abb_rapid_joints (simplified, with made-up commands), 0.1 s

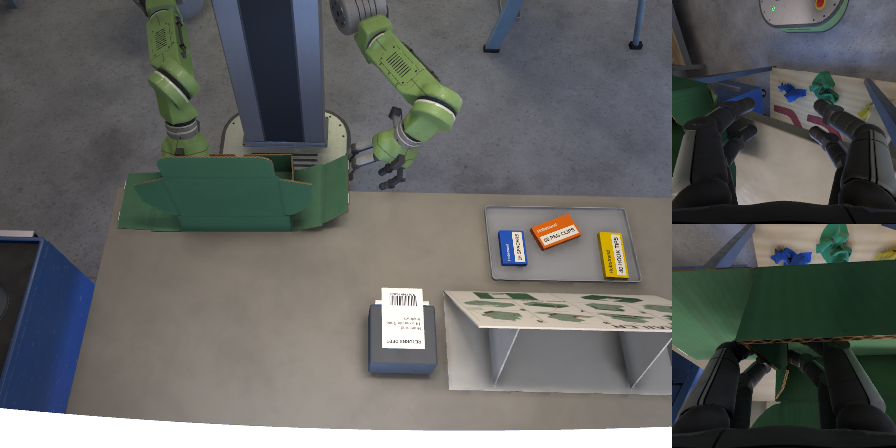R joints -16 -29 46 85 21 -92 -46, 480 -110 845, 42 0 -91, 0 100 1, 0, tips 18 -7 145, 18 6 145, -18 7 145, -18 -6 145. L joints 28 -15 43 71 151 141 15, 416 260 840, 2 -46 -89, -2 89 -46, 65, tips 18 41 147, 18 -40 147, -18 -41 147, -18 40 147. Torso joints 759. Base. Camera 1077 210 1898, -45 -1 -89, -2 100 0
T_ROB_R: MoveAbsJ [-16.3,-29.3,45.6,85.2,20.8,-92.3,-46.0], v10, fine, tool0;
T_ROB_R: g_MoveTo 0.0;
T_ROB_R: Set_thumb [17.6,-7.3,145.5];
T_ROB_R: Set_index [18.4,6.0,145.1];
T_ROB_R: Set_middle [-18.4,7.4,145.4];
T_ROB_R: Set_ring [-18.4,-6.1,144.9];
T_ROB_L: MoveAbsJ [28.4,-14.8,42.8,71.1,151.3,141.4,14.8], v10, fine, tool0;
T_ROB_L: g_MoveTo 65.0;
T_ROB_L: Set_thumb [18.2,40.6,146.5];
T_ROB_L: Set_index [18.4,-40.4,146.7];
T_ROB_L: Set_middle [-18.4,-41.1,146.9];
T_ROB_L: Set_ring [-18.4,40.3,146.7];
Set_torso [759.1];
Set_base [0.0,0.0,0.0];

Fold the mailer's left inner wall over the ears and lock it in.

T_ROB_R: MoveAbsJ [-16.3,-29.3,44.9,85.0,20.3,-91.0,-46.5], v50, fine, tool0;
T_ROB_R: Set_thumb [18.3,6.3,138.5];
T_ROB_R: Set_index [18.4,-13.0,135.1];
T_ROB_R: Set_middle [-18.4,-13.1,134.8];
T_ROB_R: Set_ring [-18.4,14.8,133.0];
T_ROB_L: MoveAbsJ [24.6,-15.9,47.3,72.2,147.8,148.0,15.3], v300, fine, tool0;
T_ROB_L: g_MoveTo 65.8;
T_ROB_L: Set_thumb [18.2,40.7,146.5];
T_ROB_L: Set_index [18.4,-41.3,146.7];
T_ROB_L: Set_middle [-18.4,-43.0,145.9];
T_ROB_L: Set_ring [-18.4,40.4,146.7];
Set_base [-0.1,0.0,0.0];
